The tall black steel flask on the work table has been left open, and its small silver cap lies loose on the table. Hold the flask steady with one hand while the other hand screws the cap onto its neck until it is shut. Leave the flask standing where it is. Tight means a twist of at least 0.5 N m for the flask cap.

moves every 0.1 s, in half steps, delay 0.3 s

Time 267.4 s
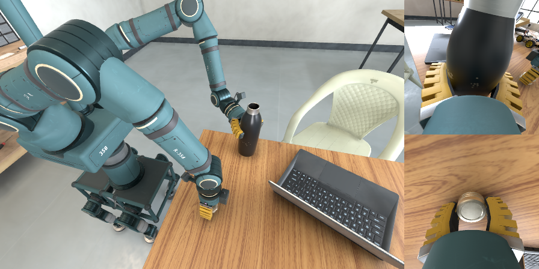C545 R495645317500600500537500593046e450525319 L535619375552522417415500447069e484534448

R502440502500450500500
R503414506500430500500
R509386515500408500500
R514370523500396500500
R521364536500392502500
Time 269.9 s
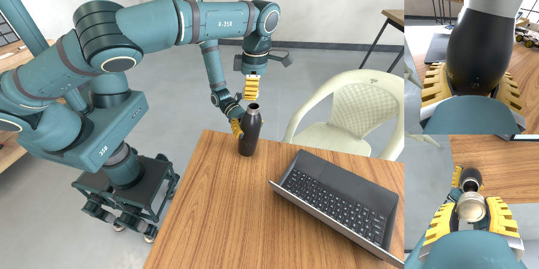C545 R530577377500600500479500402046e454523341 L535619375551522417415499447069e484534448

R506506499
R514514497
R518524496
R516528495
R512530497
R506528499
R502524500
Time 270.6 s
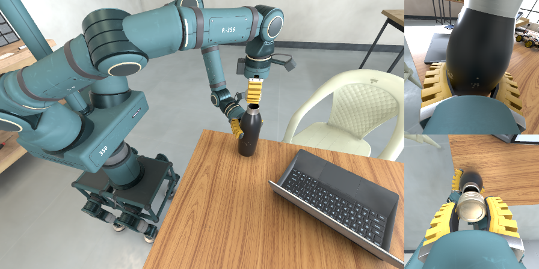C545 R533581376500600500479500402046e456528343 L535619375551522417415499447069e484534448

R500518500
R500516500
R500514500
hold
hold
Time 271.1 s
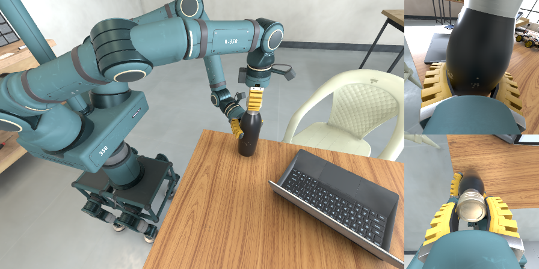C545 R534587376500600500479500402046e457530343 L535619375551522417415499447069e484534448

R500500500
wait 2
R500508500
R500514500
R500516500
R500512500500504500500
R500508500500526500500
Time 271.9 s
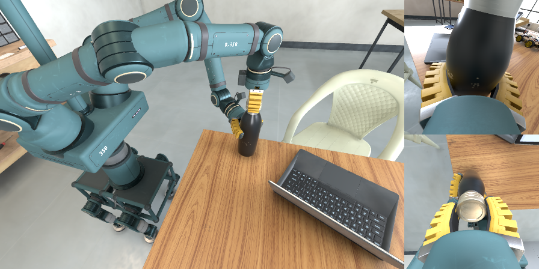C545 R534589376500600500479500402046e457531342 L535619375551522417415499447069e484534448

R500504500500552500500
R500502498500580500500
R500502498500598500500
R500502498500606500500e496494502
R498502498500608500500 L500500500500498500500
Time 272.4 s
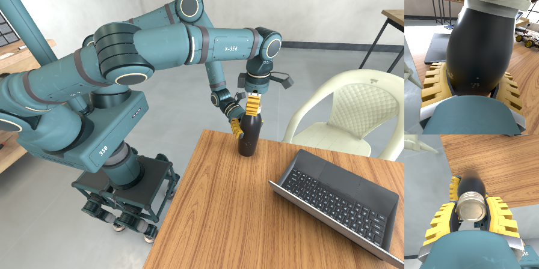C545 R534591376500600500455500411046e457531343 L535619375551522417415500447069e484534448

R498502498500606500500
R498502500498606500500
R498504500498606502500
R498502500500608502500
R498502498500608500500
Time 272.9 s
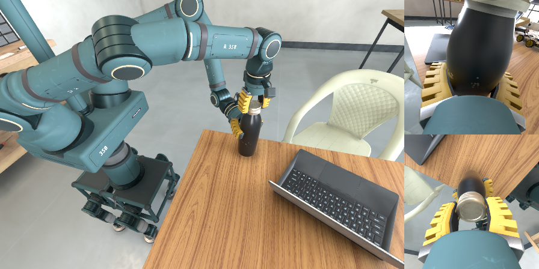C545 R534592376500600501401501485046e456528345 L535619375552522417415501447069e484534448

R498502500500608500500
R498502500500606502500
R498502502500606502500
R498502500500608500500
R498502502500606500500
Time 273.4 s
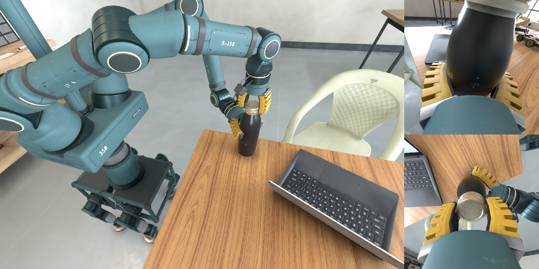C545 R534592376501600500432500573046e456526349 L535619375552522417415501447069e484534448

R498502502500606500500
R498502502500608502500
R498502502500606502500e499498512
R498502502500608502500
R498502502500606500500
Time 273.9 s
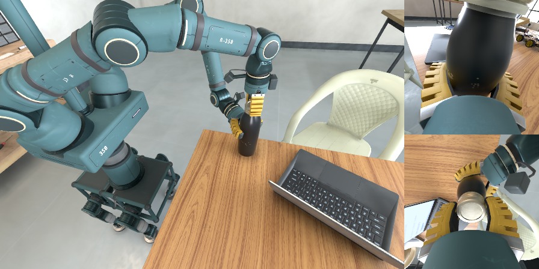C545 R534592376500600500522500598046e455524353 L535619375552522417415500447069e484534448

R498502504498608500500
R500502504498606502500 L502500498500500500500
R500502504500606502500
R500502502500606502500
R498502502500606500500
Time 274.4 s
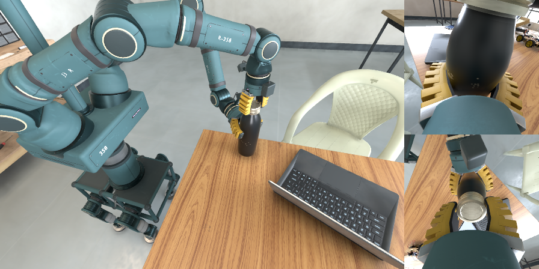C545 R534592376501600500593499536046e454523357 L535619376552522417415500447068e484534448

R500502502500608500500
R500502502500604502500
R500500502500588502500
R500500502500572500518 L500500498
R500500504500540500500
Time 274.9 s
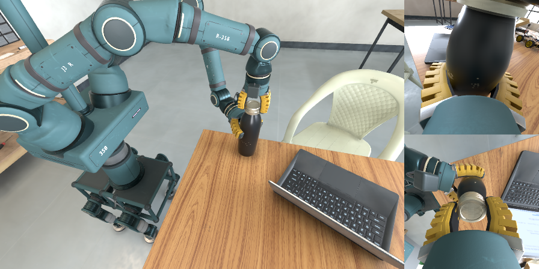C545 R534592376500600500583500444046e453523362 L535619375552522417415500447069e484534448

R500498502500510500500
R498498502500474500500
R498498498500444500500
R500500498500418500500
R500500498500400500500
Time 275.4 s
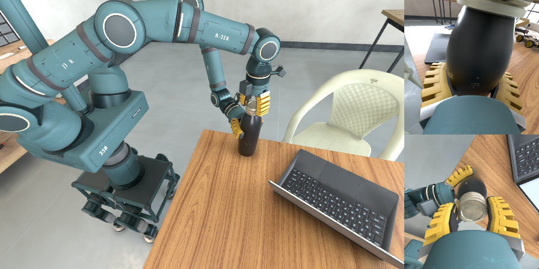C545 R534592376500600500555500416065e453523363 L535619375552522417415500447069e484534448

R500500500500392500500
R500500500500388500500
R500500500500390500500
R500500498500390500500
R500500500500390500500
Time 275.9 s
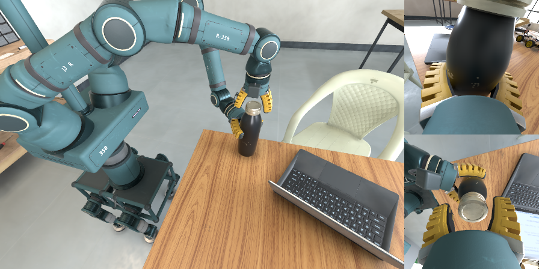C545 R534592376500600500599500484065e454523359 L535619375552522417415500447068e484534448

R500500500500390500500e506508476
R500500500500388500500
R500500498500392500500
R500500500500408500500
R500500500500428500460
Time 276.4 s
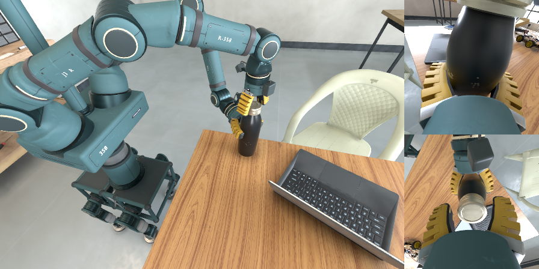C545 R534592376500600500566500575065e455524353 L535619375552522417415500447068e484534448

R500500500500460500460
R500500500500486500460
hold
R500502500500500500500
R500502500500500500460
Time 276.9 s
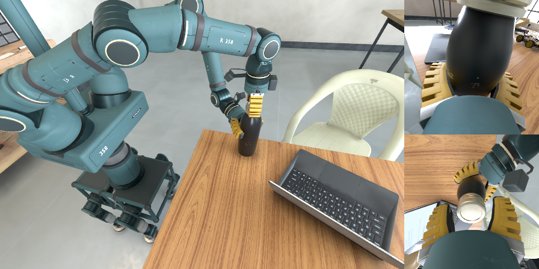C545 R534592376500600500509500600065e455525351 L535619375552522417415500447068e484534448

R500500500500500500490
R500500500500500500490
R500500500500500500490
hold
hold
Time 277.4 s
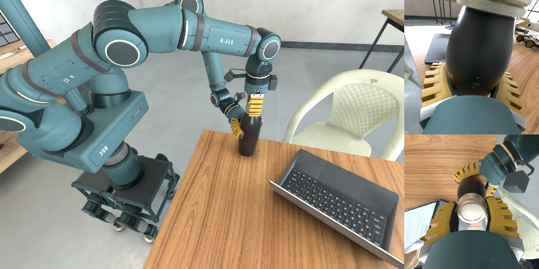C545 R534592376500600500509500600046e455525351 L535619375552522417415500447068e484534448

hold
hold
R500504500500524500500
R500504500500550500500
R500506500500576500500
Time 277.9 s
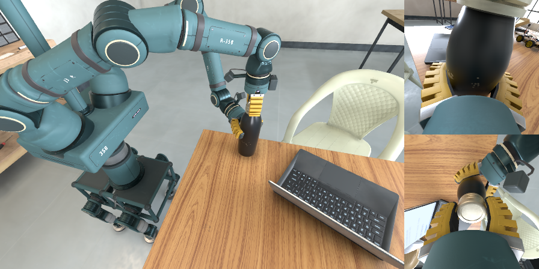C545 R534592376500600500509500600046e455525351 L535619375552522417415500447068e484534448

R500506500500590502500
R500506500500598502500
R498506500500600500500
R498506500498602500500
R498506500500600502500
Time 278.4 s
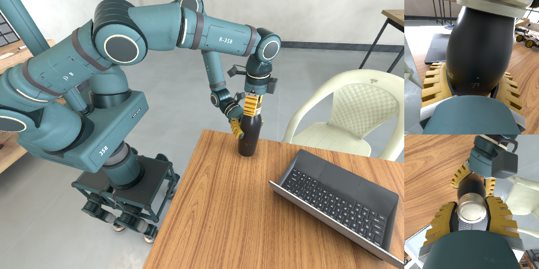C545 R534592376500600500561500579046e455524354 L535619375552522417415500447068e484534448

R500506500500600502500
R498506500500600502500
R498506500500600502500
R498506500500598502500 L502500498
R498506500500588502500 L504500496
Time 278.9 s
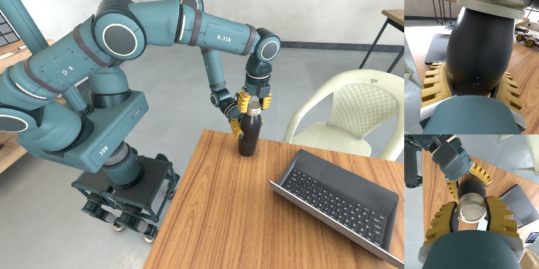C545 R534592376501600500600499501046e454523359 L535619375552522417415500447068e484534448

R496506500500574502500
R496506502500562502500 L504500496
R498504504500548502500
R498504504500528502500 L508500495500496500460
L508500497500496500490
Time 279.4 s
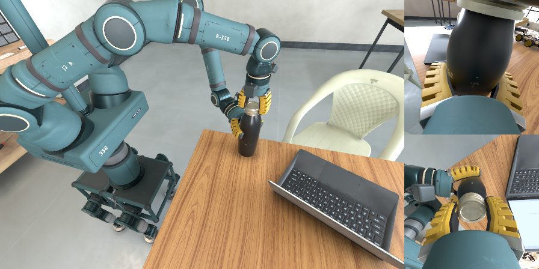C545 R534592376501600500573499432046e453523362 L534619375550522416414500448069e484534448

R495506506502506502500 L508500497500496500490
L506500497500496500490
hold
hold
hold
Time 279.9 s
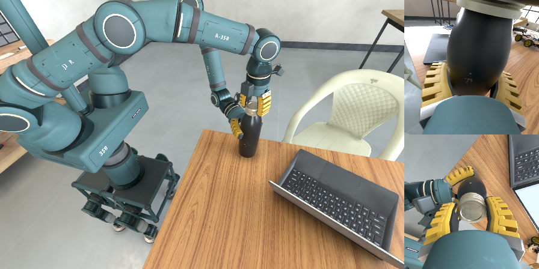C545 R534592376501600499562499422046e453523363 L534619375550522416414500449068e484535448

hold
hold
R495506506502504502528 L506500497500496500516
hold
hold
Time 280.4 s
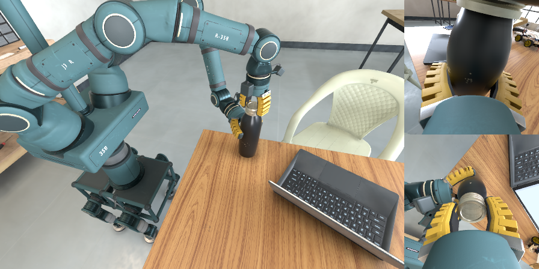C545 R534592376501600499562499421046e453523363 L534619375550521416414500448068e484535448

R498504504
L502500498
L502500496502500502500
R498494504 L500500500
R498486504 L495498506
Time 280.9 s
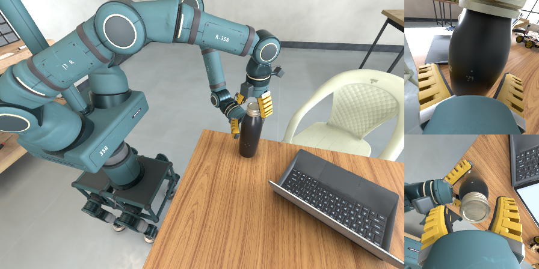C545 R534593376500600500560500420072e453523363 L535619375552520417415500447087e484535448

R496470502502498500513 L486494521504500504500
R495454494502498498500 L477490538
R489440483513500489500e475436464 L467484553506500505500
R480432472528500478500 L460480563510500505500
R470434455543500470500 L456474566515500507500
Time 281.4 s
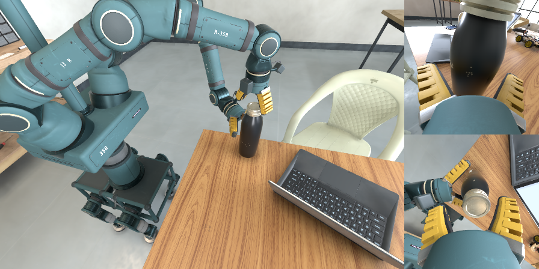C545 R533587376500600501561501421075e451520362 L533617379552522417415500447087e483532450

R458448446549500464500 L456470566517502512500
R458466446543500468500 L463470559517502512500
R462478451532500475500 L470472550517500512500
R471488461519500486500 L479478536515500509500
R480496472 L486484523511500507500
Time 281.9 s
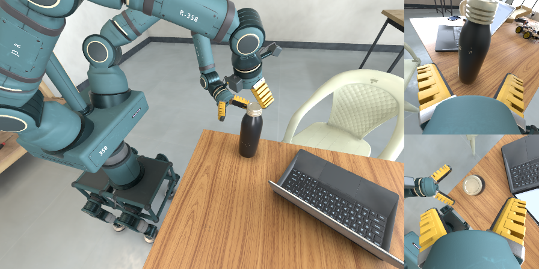C545 R525573365526591534562511423087e436496338 L522611396549536421415500447087e474516459

R489500487504500498500 L493492511
L500498504502500502500
R500502498
hold
L500500500
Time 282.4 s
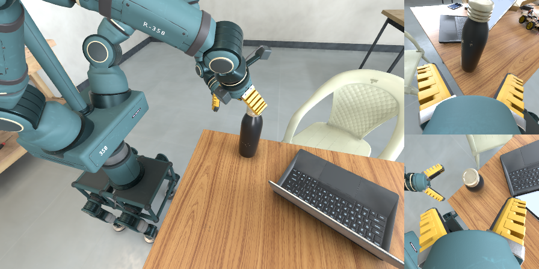C545 R520572359532585542563514424087e429493328 L519607402548545424415500447087e468508460

R500500500
hold
hold
hold
hold
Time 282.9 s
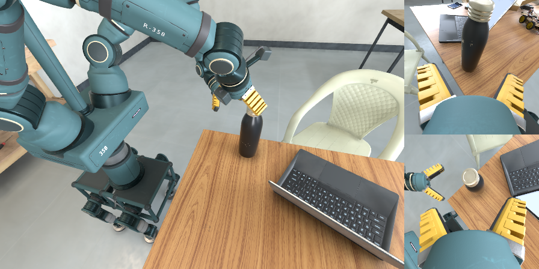C545 R520572359532585542563514424087e430493328 L519607402548545424415500447087e468508460

hold
hold
hold
hold
hold
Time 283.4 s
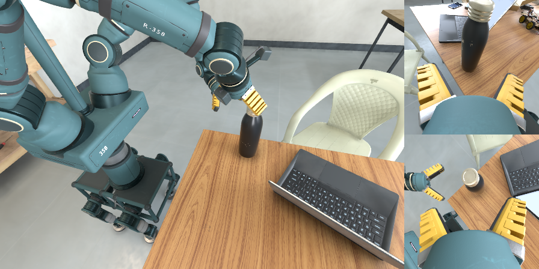C545 R520572359532585542563514424087e430493328 L519607402548545424415500447087e468508460

done
